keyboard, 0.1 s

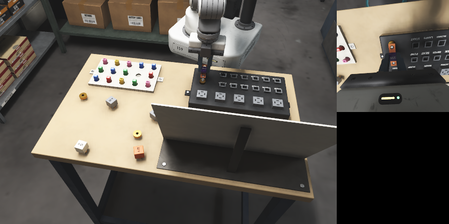R 113 584 696, 0 100 0, 98 0 -19, 18. Base. Camera 679, -1 76 65, 100 2 0

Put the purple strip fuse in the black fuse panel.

> f3 x18
